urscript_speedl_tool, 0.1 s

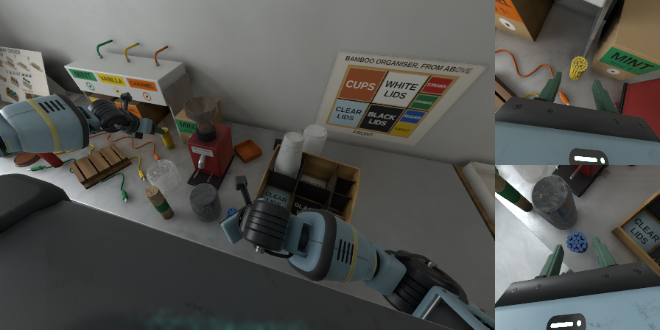R -35 477 229, -33 82 47, 81 0 58, 55. L -371 456 580, 11 76 65, 99 1 -17, 58. Base. Head 17 49. Camera 593, 0 75 66, 100 0 0

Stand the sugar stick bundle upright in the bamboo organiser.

speedl(in_tool([0.010, 0.000, 0.049, -0.01, -0.05, 0.03]), a=5) # right
rq_move(135) # right
speedl(in_tool([0.000, 0.000, 0.000, 0.00, 0.00, 0.00]), a=5) # left
rq_move(120) # left
set_base([0.000, 0.000, 0.00])
set_head([0.00, 0.00])
